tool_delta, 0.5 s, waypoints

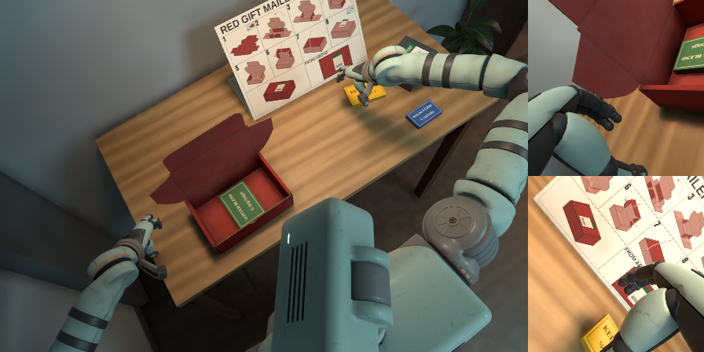R 136 906 667, 0 100 -1, -57 1 82, 81, tips 12 -14 101, 17 93 102, 4 93 103. L -364 882 260, -1 100 7, 3 7 -100, 52, tips 12 -7 104, 17 -71 105, 3 -72 105. Base. Camera 1811, -11 90 42, 99 12 0

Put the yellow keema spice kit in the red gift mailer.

R411530536500500535500t500500500i500501500m500501500 L500500500500500500501t500500500i500500500m500500500 B500500500
